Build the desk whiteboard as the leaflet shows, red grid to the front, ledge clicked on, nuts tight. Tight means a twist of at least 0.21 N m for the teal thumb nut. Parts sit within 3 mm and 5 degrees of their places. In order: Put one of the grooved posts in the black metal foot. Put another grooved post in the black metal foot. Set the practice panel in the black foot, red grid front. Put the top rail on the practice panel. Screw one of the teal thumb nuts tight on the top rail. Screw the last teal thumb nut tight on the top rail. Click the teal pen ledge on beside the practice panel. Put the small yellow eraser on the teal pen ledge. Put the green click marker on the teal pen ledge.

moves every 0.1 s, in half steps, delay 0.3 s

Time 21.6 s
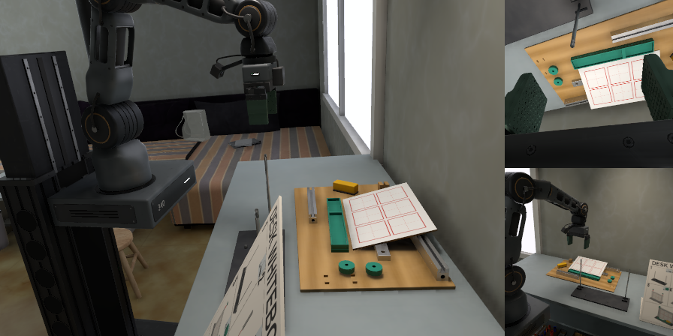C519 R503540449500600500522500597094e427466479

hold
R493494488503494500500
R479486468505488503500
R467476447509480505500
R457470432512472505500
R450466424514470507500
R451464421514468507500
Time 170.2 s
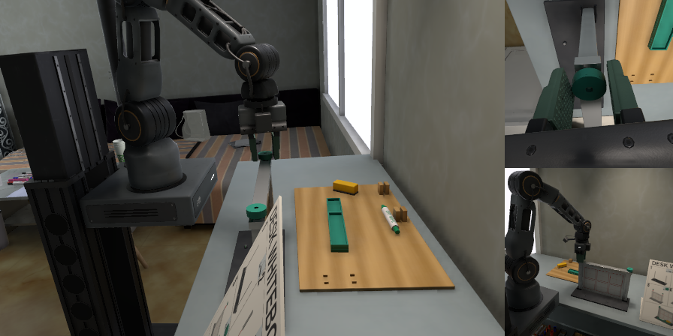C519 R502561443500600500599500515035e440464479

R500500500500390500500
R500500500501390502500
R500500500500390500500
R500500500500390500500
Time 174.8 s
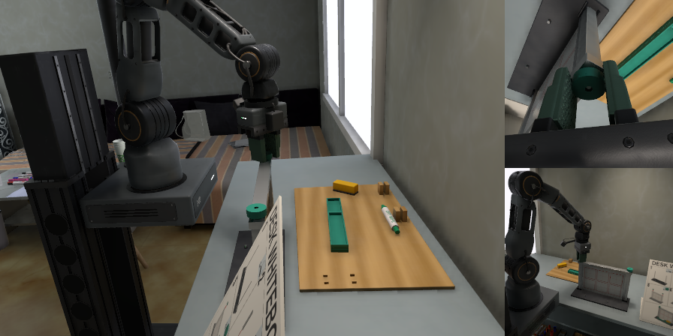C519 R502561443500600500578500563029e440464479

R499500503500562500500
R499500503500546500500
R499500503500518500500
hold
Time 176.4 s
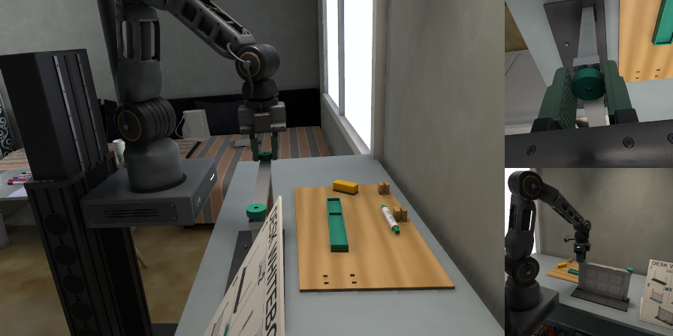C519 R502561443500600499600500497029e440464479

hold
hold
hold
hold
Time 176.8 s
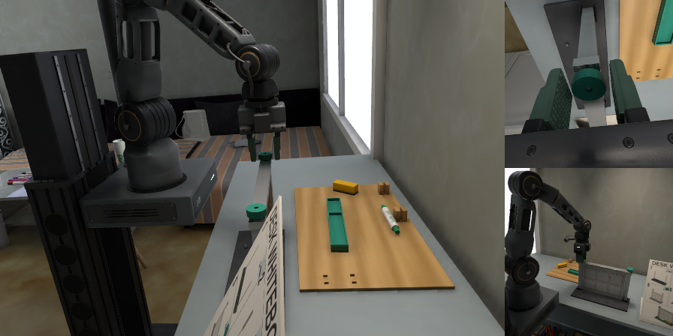C519 R502561443500600499600500496040e440464479

R500476500
R506454501500500500496
R529456505
R559472507501502502500
R584490508501504502500
R594502509500504500500
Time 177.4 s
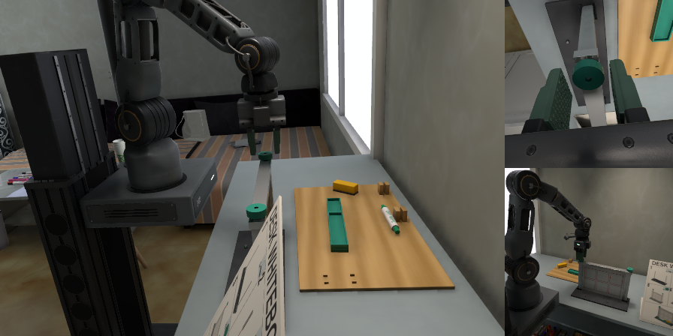C519 R502556443500600499600500496040e438464480

R596518509499504498500
R591536508501504497500
R575560506502504499500
R558578505500506500500
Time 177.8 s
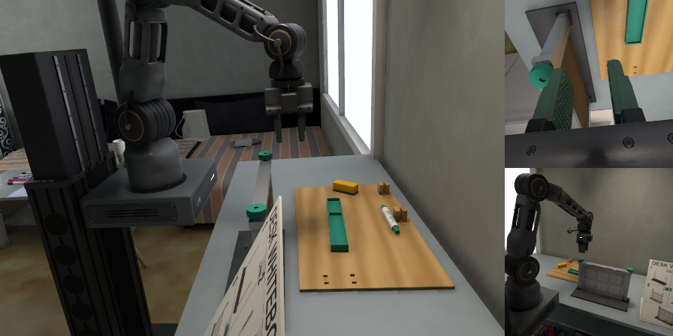C519 R519553445499600499600501493036e449466476

R544590505
R534594504499504498500
R530594502501504497500
R528590503501504497500
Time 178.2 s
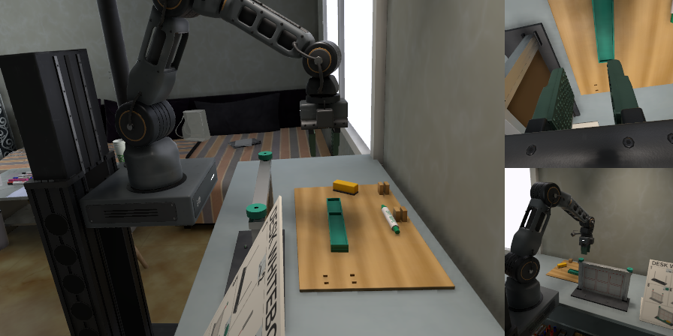C519 R535564447499600500599501490036e466474472

R523574502
R517554501500502500500
R507528500
hold
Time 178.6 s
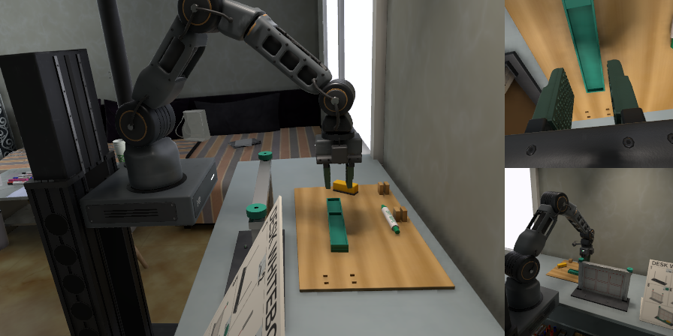C519 R542584448499600500599501487036e478483469

R500500500
hold
R500502500500500500478
R499516506
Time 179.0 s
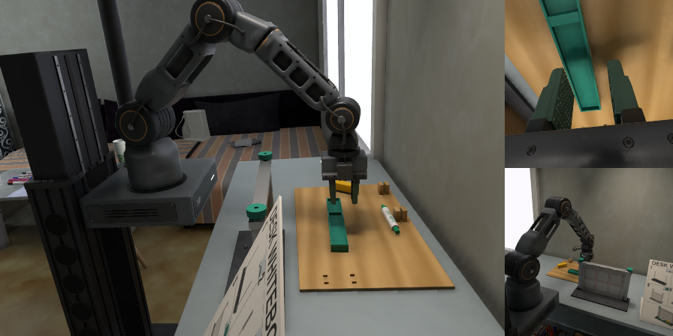C519 R544592448499600500599501486036e483487468

R501532509
R503542508
R500544504
R500542500
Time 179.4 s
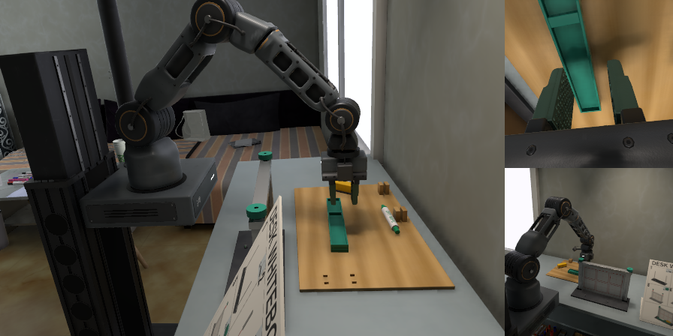C519 R544593448499600500599501486036e484488468

R500538500
R500524500
hold
hold
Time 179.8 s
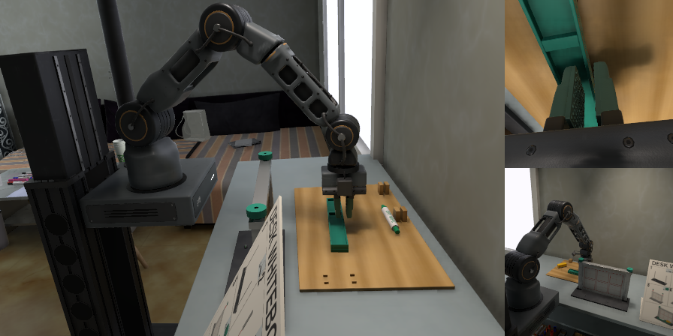C519 R545603449499600500599501486014e488493467

R500500500499500498486
hold
R500500500500500500500
hold
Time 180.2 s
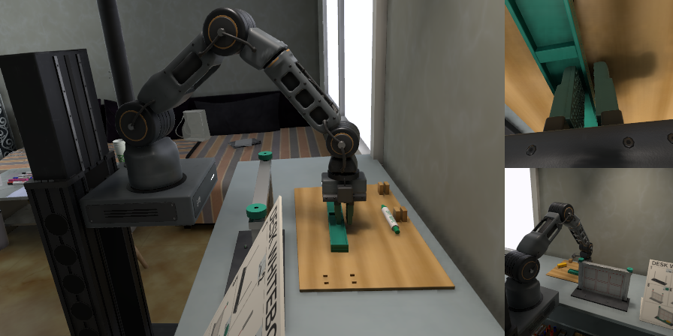C519 R545606449499600500599501486014e489494467

hold
hold
hold
hold
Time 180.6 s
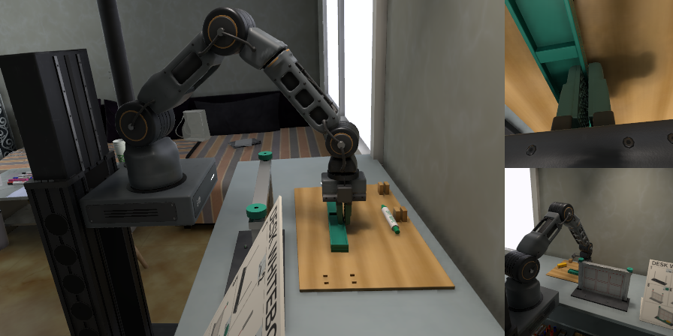C519 R545606449500600500599500486003e489494467

R500472500
R497444499500498500500
R492420495500488500500
R485414491500478500500
R481418489500470500500
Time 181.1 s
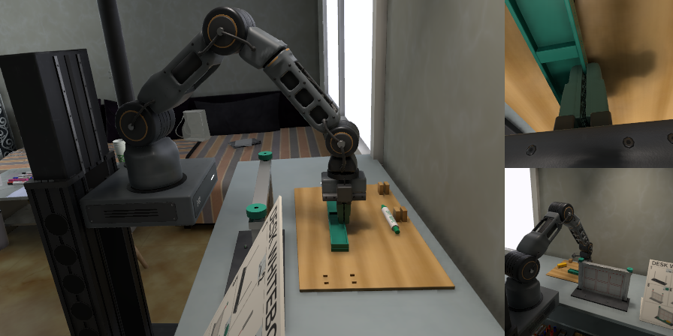C519 R545604449500600500599500486002e488493467

R477426486501466502500
R474432486501464502500
R474432486500462500500
R475432487498462501500
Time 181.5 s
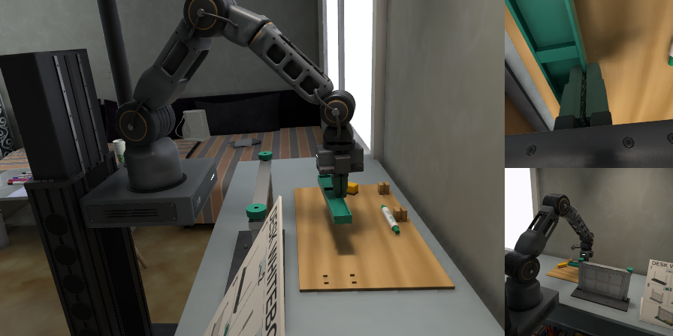C519 R542586448501600499600499501002e479483469

R474432486499462503500
R476432485501462502500
R476432485500464500500
R476432485500464500500
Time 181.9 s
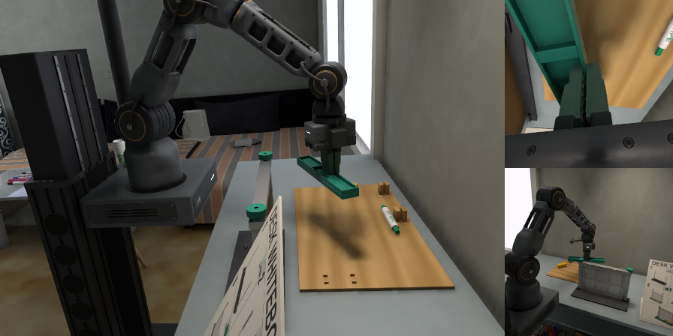C519 R536571445500600499596500529002e469476470

R474432486500462500500
R471438485500462500500
R469446484498464501500
R463454483499464503500
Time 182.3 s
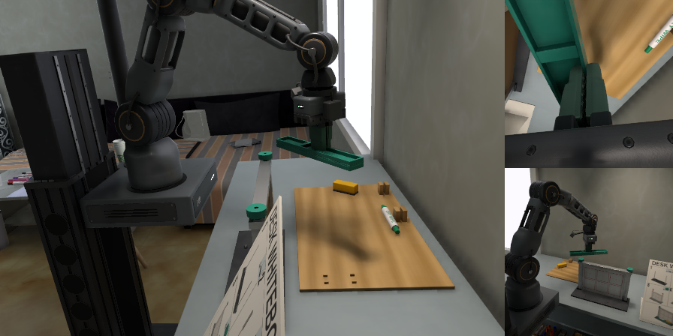C519 R531556441500600500584500555002e460471472

R457460480501462502500
R448470479500462500500
R444480476500464500500
R439490475500462500500
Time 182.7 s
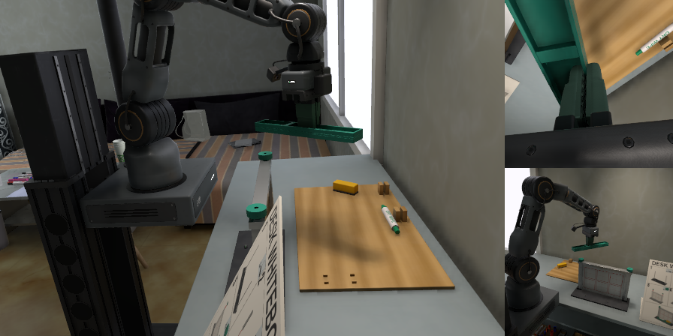C519 R524544438500600499565501576002e452468474

R433496474500462500500
R431498473498462501500
R431498473498462501500
R433500474499462503500
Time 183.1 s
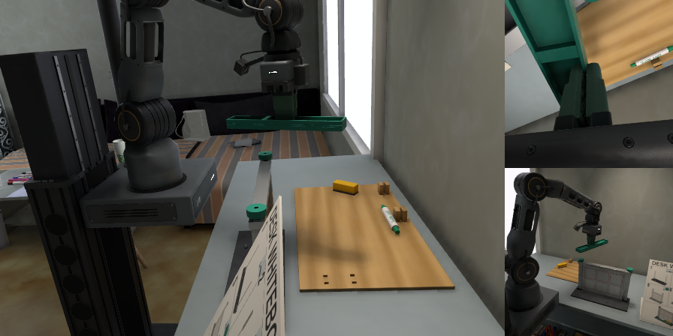C519 R512539433500600500540500592002e443465476

R431500473501462502500
R432500472500464500500
R432500472498462501500
R433500474498462501500
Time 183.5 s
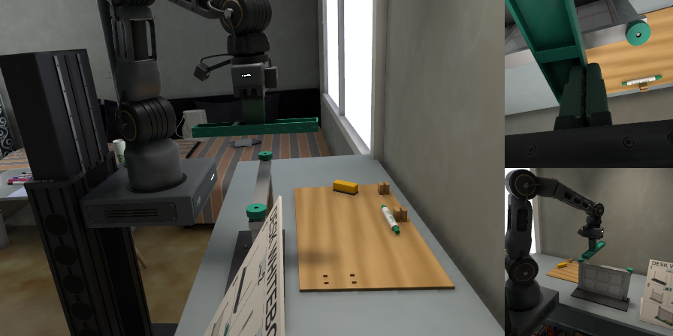C519 R497539427500600500512500599002e435464480

R433500474500462500500
R436504475500462500500
R445512478499462503500
R459522481499462503500
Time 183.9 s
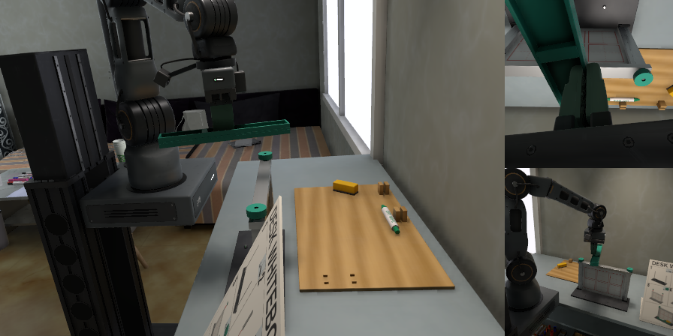C519 R482539421500600500484500599002e430463484

R472532482500462500500
R483544485500462500500
R494552490498464501500
R506560494498464501500
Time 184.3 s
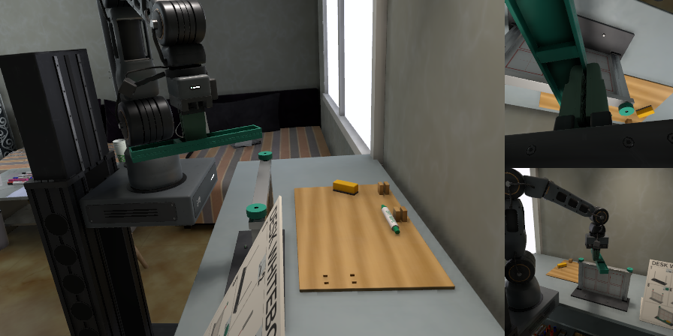C519 R470541416499600500456500590002e429463485

R514568496500462500500
R517570494500462500500
R518570495499462498500
R517570496499462498500
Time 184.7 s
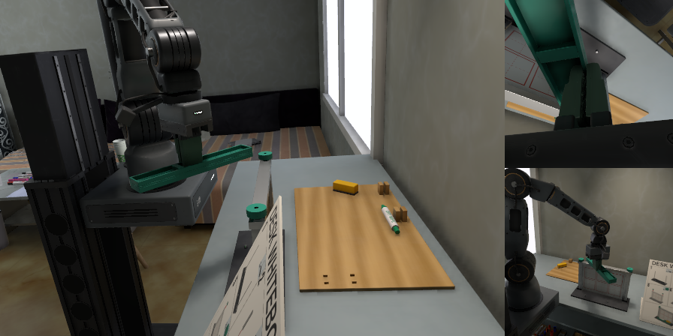C519 R468553414499600500433500574002e432464480

R517570496500464500500
R517570496500464500500
R517570496500462500500
R517570496500462500500
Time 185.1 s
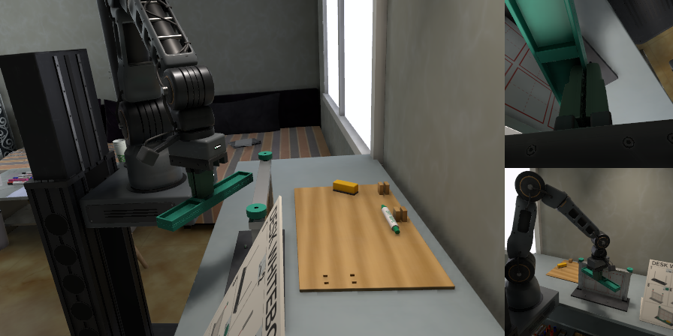C519 R472568413500600500414500551002e438465470

R518568495499464498500
R515558497499470498500
R511544498500478500500
R506522498500488500500
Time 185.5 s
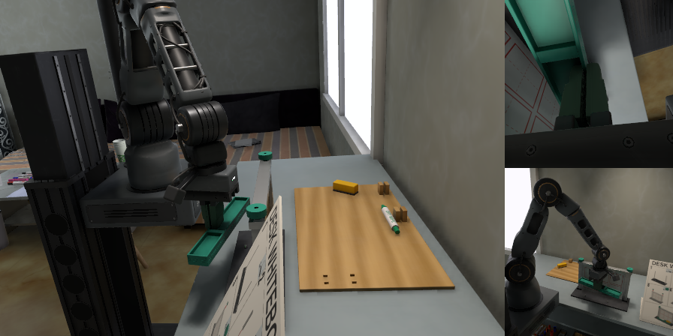C519 R475584412499600500403499525002e446470459

R502506499
hold
R500498500500500500500
hold
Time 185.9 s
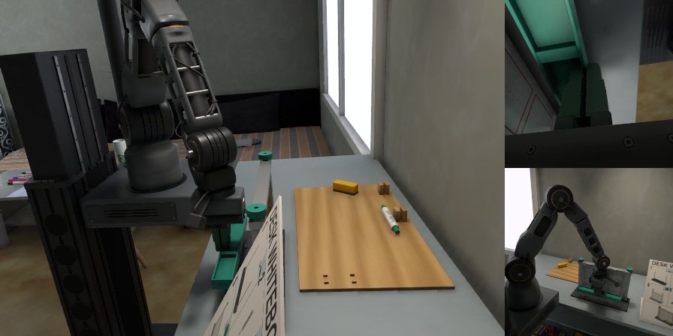C519 R478594412499600500400499508002e451474452

R500500500
R507510500
R518530498
R521540499
R513534499
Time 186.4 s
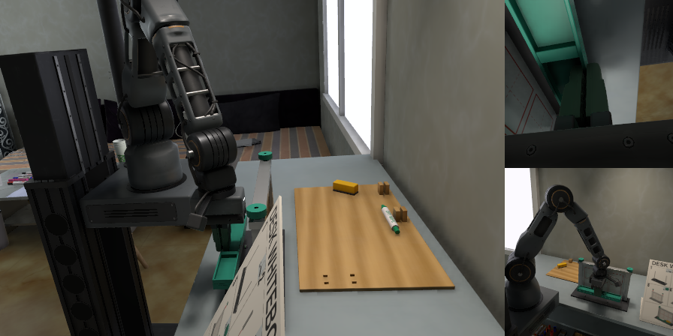C519 R478594412500600500400500508002e451474452

R504524500
R500518500
R500512500
R500504500
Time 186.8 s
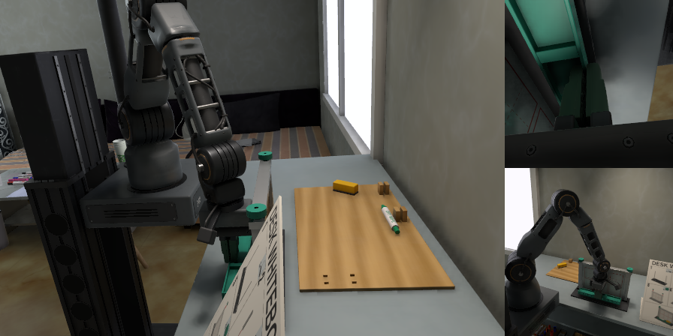C519 R481601411499600500400499508002e456478447

hold
hold
R500508500
R500516500
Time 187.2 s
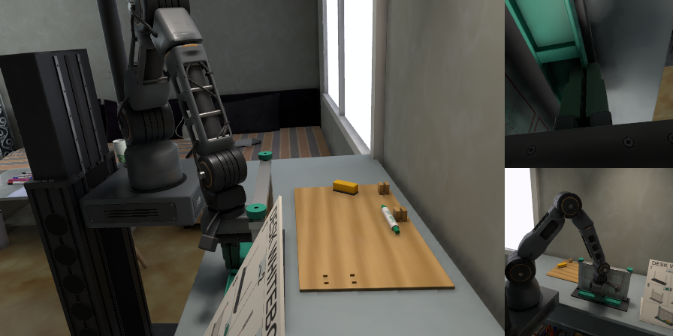C519 R481604411500600500400500508002e457480446

R500522500
R499530498
hold
R499528498
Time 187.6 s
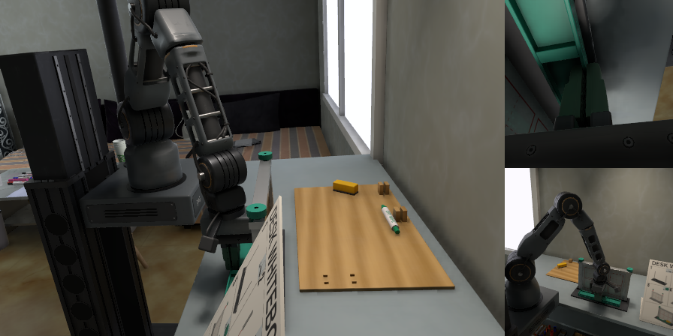C519 R481604411500600500400500508002e457480445

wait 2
R499520498
R499510498
R499502498
R499494498
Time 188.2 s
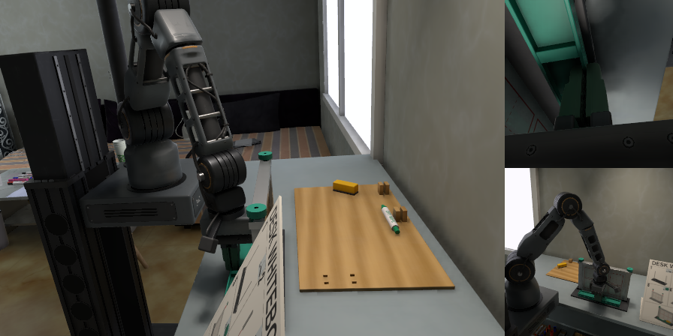C519 R481604411500600500400500508002e458481445

hold
hold
R499494498500500500512
hold
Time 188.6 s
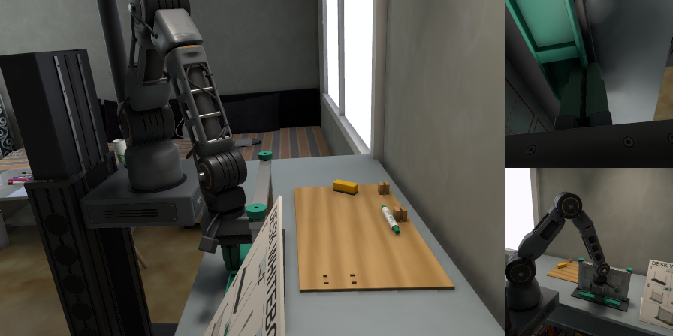C519 R481604411500600500400500508002e457480445

hold
hold
hold
hold
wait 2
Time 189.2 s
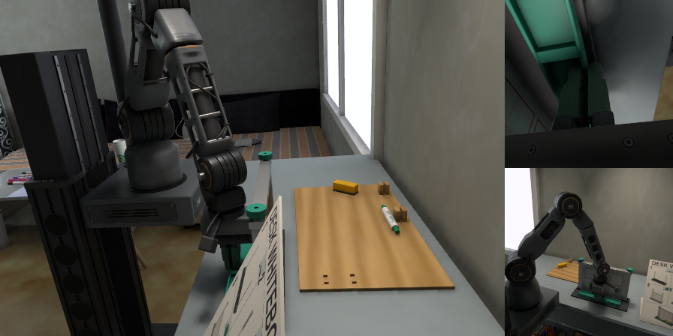C519 R481604411500600500400500508009e457480445

R492474503
R486446504500498500530
R485424514500496500500
R490416528500492500500
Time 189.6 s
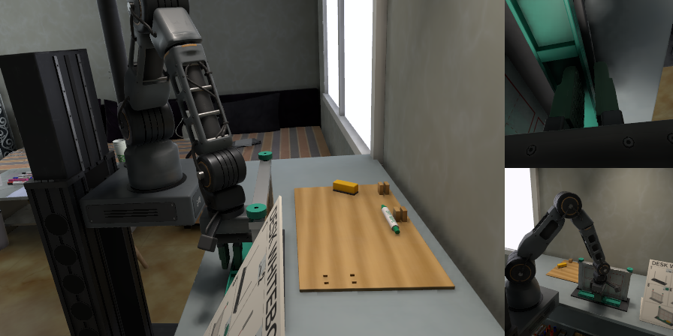C519 R481603411500600500400500508014e457480446

R495410541500488500500
R500410552500486500500
R505410556501484502500
R506410558501482502500
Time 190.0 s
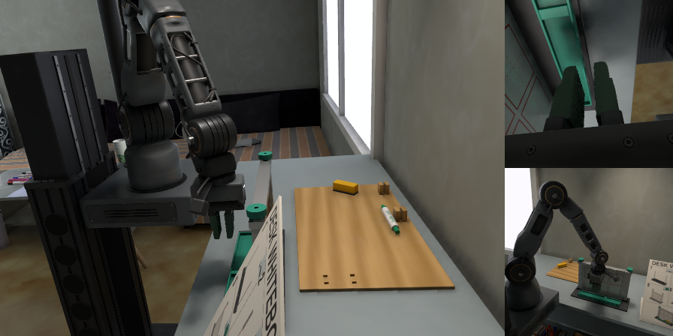C519 R478586415500600499400500503016e449471457

R509412558500482500500
R513414561502482499500
R526424566503482501500
R541438571501482502500
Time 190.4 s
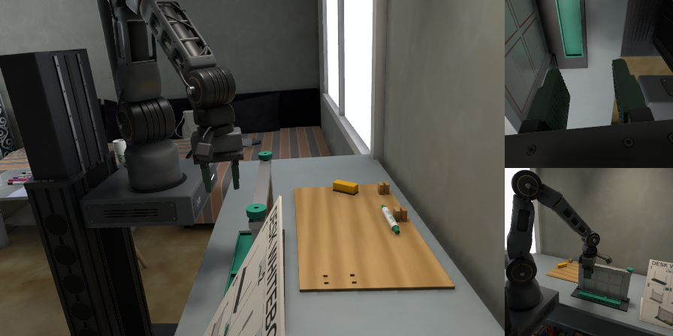C519 R479566427500600499400500491044e437464476

R559458574501480502500
R571474573502480499500
R578490573502482499500
R581498571503484501500
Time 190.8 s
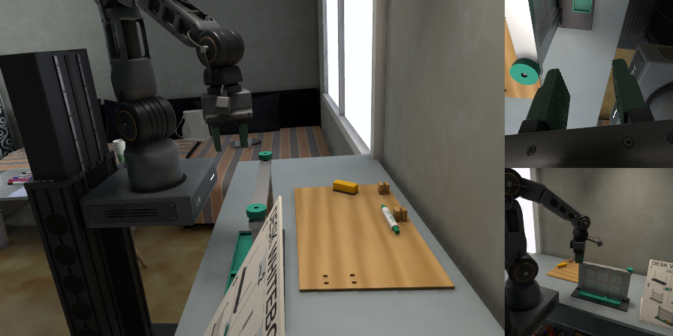C519 R486551442500600499403499478044e426464488

R584500572503484501500
R584502572502482499500
R584506572499482498500
R585510569500484500500
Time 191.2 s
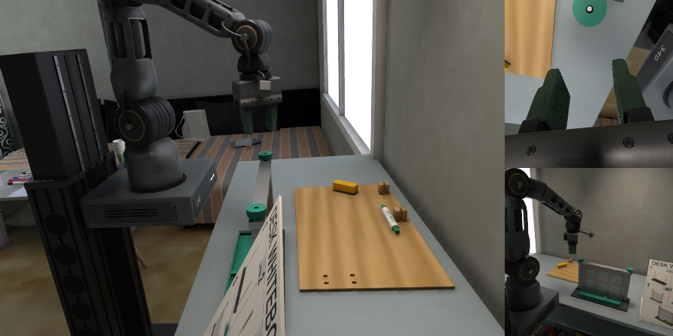C519 R503549457499600499406499465044e429463485

R584524565502482499500
R583538559502482499500
R577556550502482499500
R575568542502482499500
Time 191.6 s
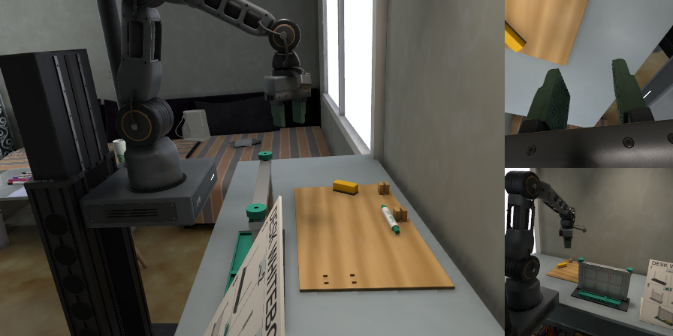C519 R520550472499600499412499453044e442465483

R570578536502482499500
R567582531501484497500
R564586530499484498500
R564586530500482500500
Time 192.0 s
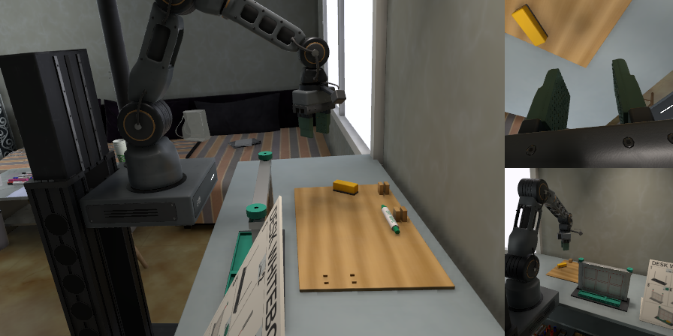C519 R537562483499600500419499441044e461470484

R564586530502482499500
R562582527501484497500
R550568522499488498500
R537552517500490500500
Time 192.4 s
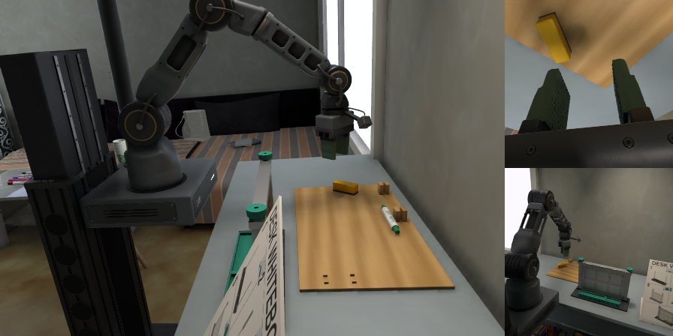C519 R550580489499600499427499431044e478481486

R520530509
hold
hold
hold
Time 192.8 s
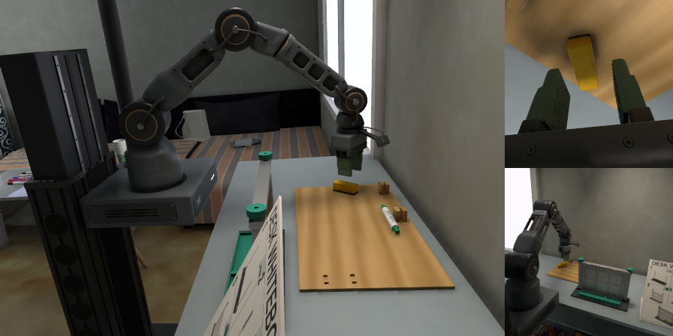C519 R560593493499600499434499425044e491493489

R493510514500500500496
R484522527
R485534524
R492542510
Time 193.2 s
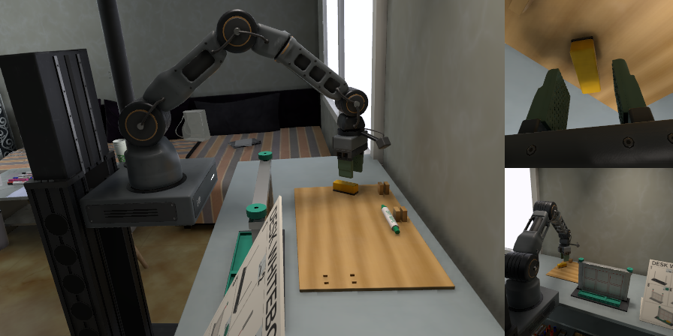C519 R560594494499600500434499425044e491494489

R498544501502502499500
R500538500
R500522500
hold
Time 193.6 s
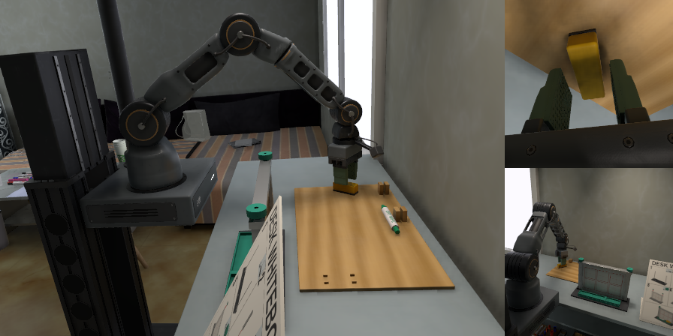C519 R557601498499600500434499425040e493496491

hold
R500498500500500500496
hold
hold
hold
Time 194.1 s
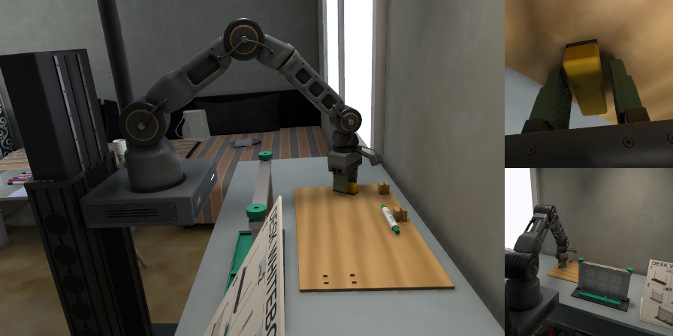C519 R557605498500600500433500426040e495499491

R500500500500500500496
hold
R500500500500500500496
hold
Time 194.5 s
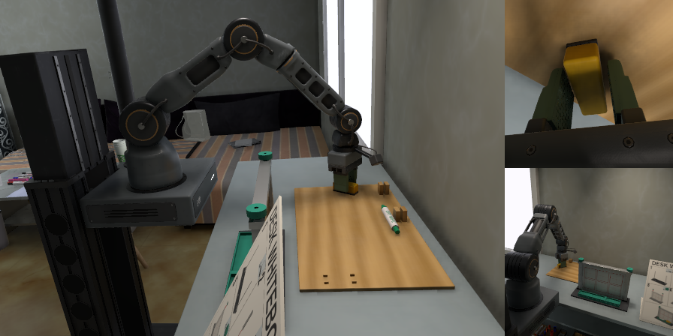C519 R557605498500600500433500426032e495499491

R500500500500500500496
hold
R500500500500500500496
hold
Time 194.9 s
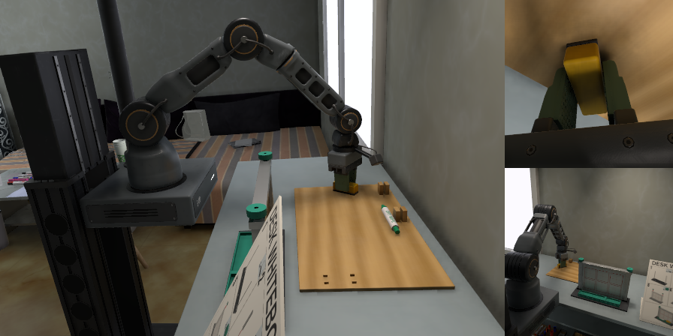C519 R557605498500600500433500426026e495499491

R500500500500500500496
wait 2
R500474500
R496448498
R477432491500504500500
R453430483500508500500
R432440475498512501500
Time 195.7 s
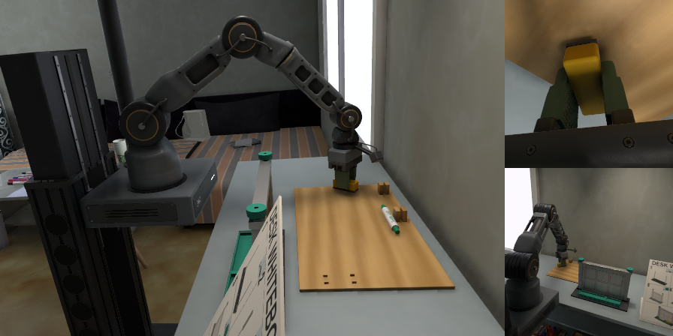C519 R557602498500600500433500426025e494498491

R416452469498516501500
R410458467500516500500
R407458467501516502500
R407458467499518503500
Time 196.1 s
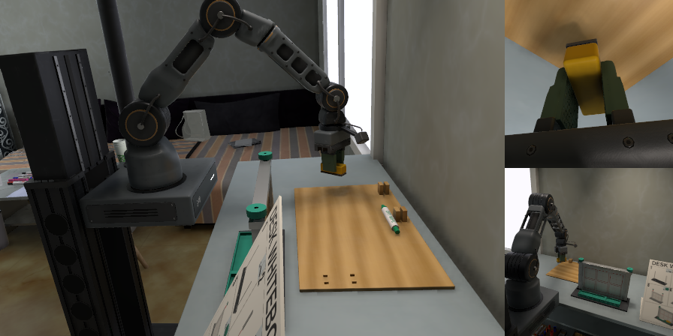C519 R546588493500600499428500431025e483485489

R409458466499518503500
R409460461500516500505
R409464459500516500500
R411470450499518503500
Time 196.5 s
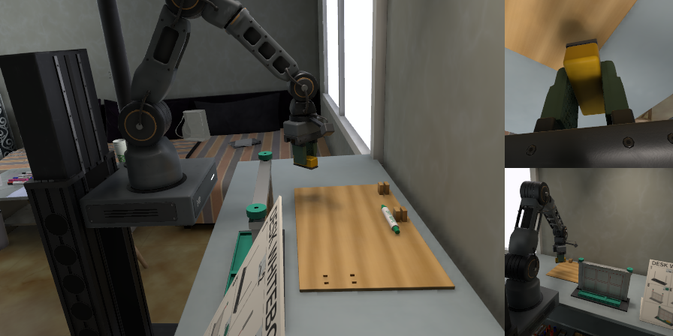C519 R526578486500600500420500441025e466472486

R414478441499518503500
R419486433500518500500
R423492428500518500500
R427496423499516503500
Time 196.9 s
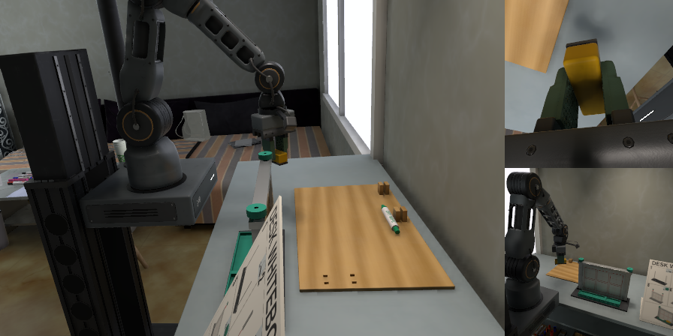C519 R507571476500600500413500451025e446465484

R429498419499516503500
R429500419498516501500
R431502418498516501500
R438506414498518501500
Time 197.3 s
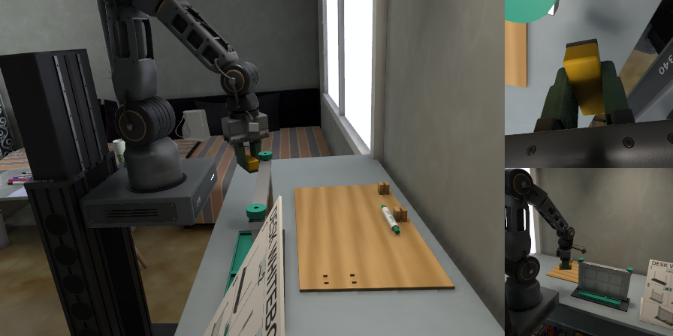C519 R490569461500600501407500463025e432463484

R446512409498518501500
R462520403498518501500
R477530401498518501500
R496538401499518503500
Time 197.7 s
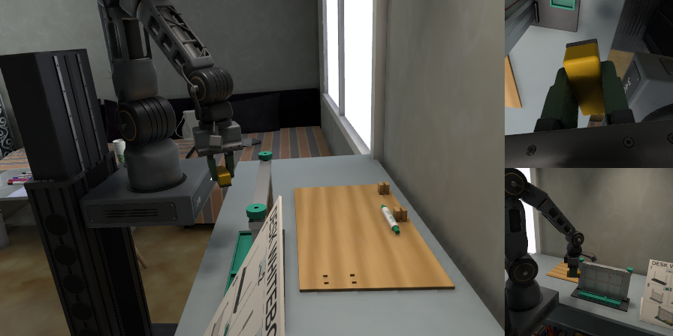C519 R476570443501600501403501476025e429463485

R510544401498518501500
R518546403498518501500
R521546403498516501500
R522548405498516501500
